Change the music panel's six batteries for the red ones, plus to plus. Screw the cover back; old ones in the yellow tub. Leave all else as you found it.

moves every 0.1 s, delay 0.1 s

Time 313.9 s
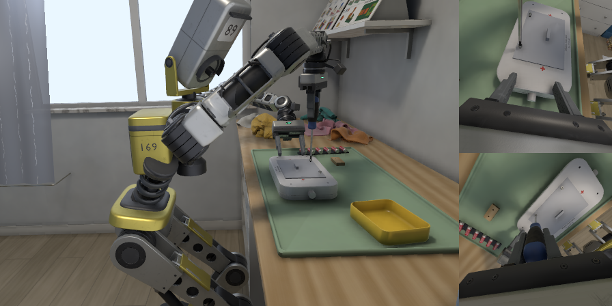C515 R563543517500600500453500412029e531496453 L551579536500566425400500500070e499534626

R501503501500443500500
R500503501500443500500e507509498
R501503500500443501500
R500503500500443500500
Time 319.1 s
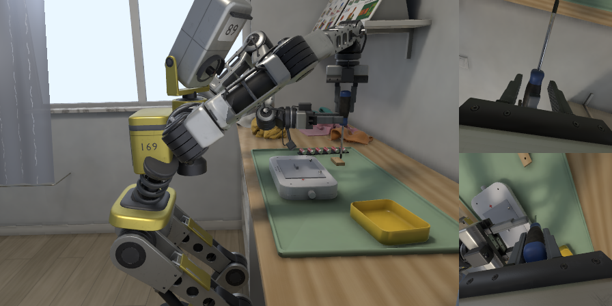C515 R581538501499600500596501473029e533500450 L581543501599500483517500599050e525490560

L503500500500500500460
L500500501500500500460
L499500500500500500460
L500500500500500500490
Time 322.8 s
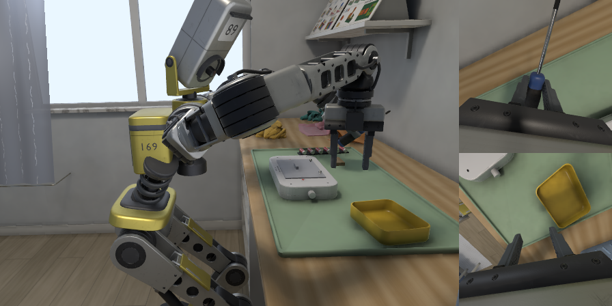C515 R559555425499600500596501473052e502516384 L602560521568572486452529417027e534523594

L506510506477468518500e505506493
L506510506478466518500e505505492
L506511505480465518500e506505489
L506511505482464517500
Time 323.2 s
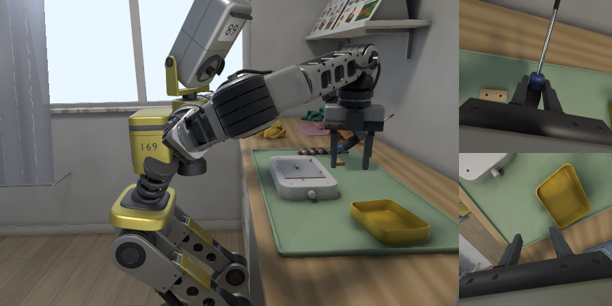C515 R559555425499600500596501473052e502516384 L605565524553584488497488401027e536526591

L506511505484464517500
L506512506486463517500
L507513505488461517500
L507513505489460516500
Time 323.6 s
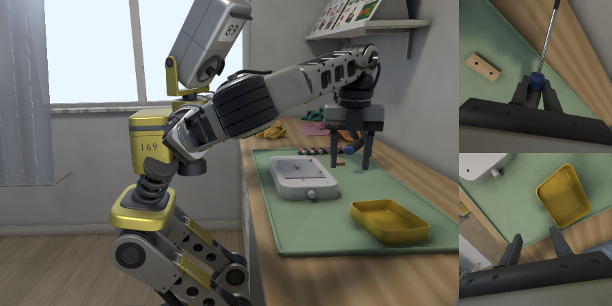C515 R559555425499600500596501473052e502516384 L608570526536593490553471421027e540529585

L507514505491460515500e507503479
L508517505493461515500e506502476
L508520505495461515500
L507524504497470511500
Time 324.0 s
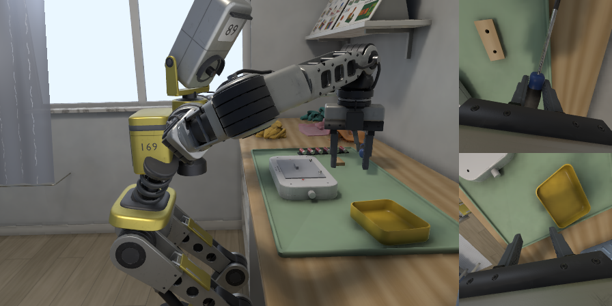C515 R559555425499600500596501473052e502516384 L611578529516598493596483478027e544532572

L506528501499486505500
L505526500
L503519500
L502510500
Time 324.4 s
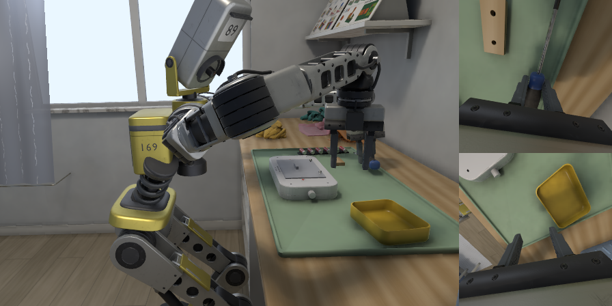C515 R559555425499600500596501473052e502516384 L613588529510599493600490498027e545537568

L501504500
L500501500500500500515
hold
hold
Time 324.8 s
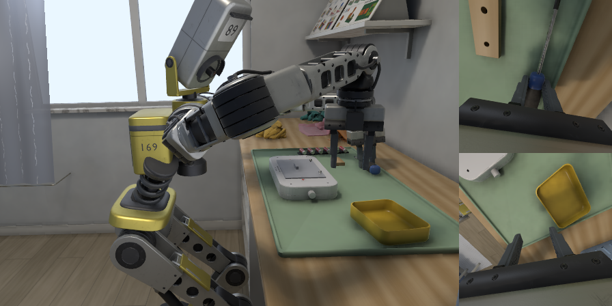C515 R559555425499600500596501473052e502516384 L614591529510599493599490498037e545539568

hold
L499493500
L498480501
L494468501501508499475
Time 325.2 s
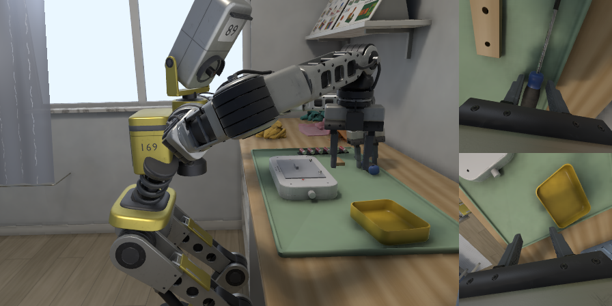C515 R559555425499600500596501473052e502516384 L614590529510599493599490498042e545538568

L488461501503521499500
L480465499504535499500
L471477494505545499500e495486518
L467489493506549500500e495492518
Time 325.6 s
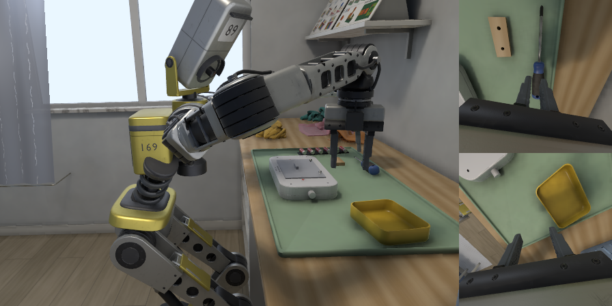C515 R559555425499600500596501473052e502516384 L608575529509599494594489468017e544531572

L466495492506551500500e496496515
L468497492504551500500e496498514
L469497493504551500500
L469497492504551501500
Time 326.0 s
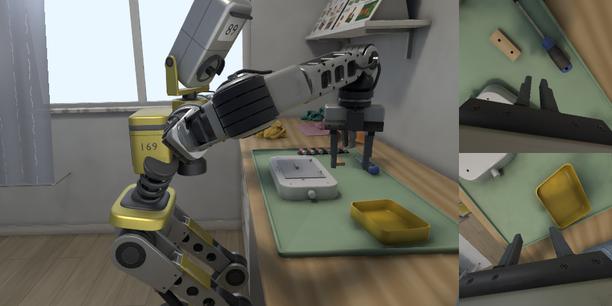C515 R559555425499600500596501473052e502516384 L593571525506600496538494408017e541529580

L468497492504551501500
L468497492503551501500e498499506
L467497492503551501500e498498505
L464497491503550502500e499498502
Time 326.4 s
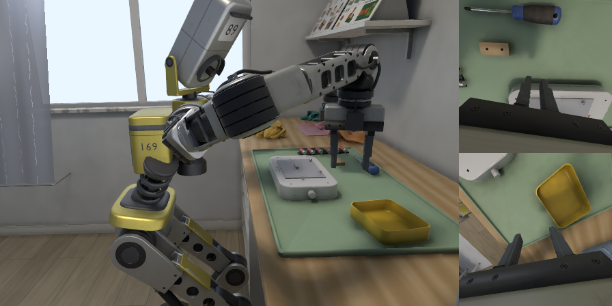C515 R559555425499600500596501473052e502516384 L580570522504600498472499404017e540529583

L460498490502548502500
L466504492501538502500
L479514495501521501500
R500500500 L490516497500509501500
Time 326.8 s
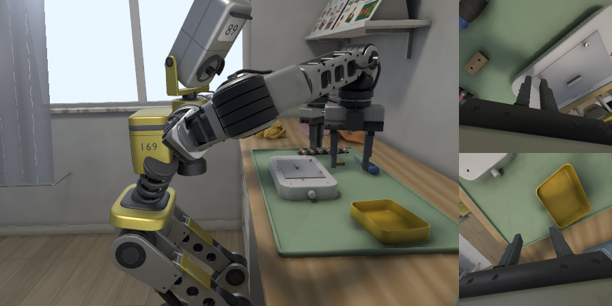C515 R559555425499600500596501473052e502516384 L565570517501600500417500444017e540529584

L496509499
hold
hold
hold
hold
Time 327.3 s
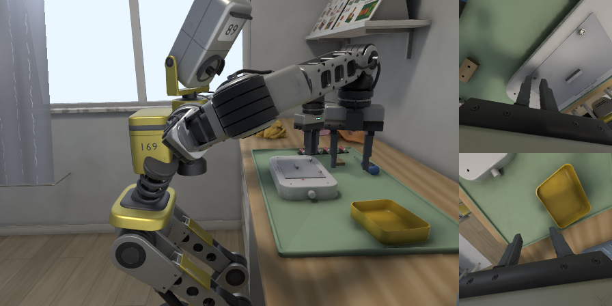C515 R559555425499600500596501473052e502516384 L562574517500600500413500451017e540532584

L500507501
L500513502
L500513501
L500509500
